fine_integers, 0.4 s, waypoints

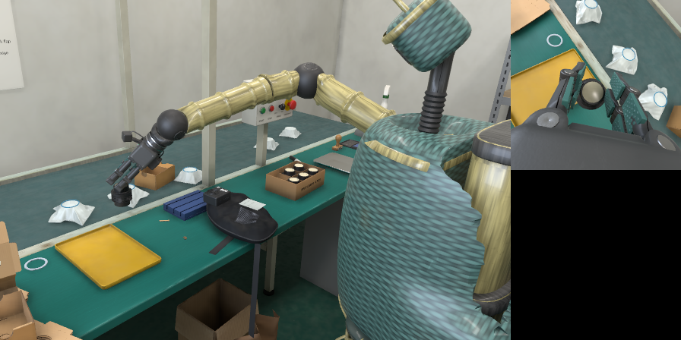R 749 384 949, 46 51 -73, 75 -67 0, 42. Base. Camera -347 876 1462, 67 -63 -38, -67 -74 4
74903,38440,94864,-24366,-10894,-9646,4220,0,0,0

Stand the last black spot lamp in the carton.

73603,23705,96600,-24290,-11182,-9460,3238,-8,7,-2
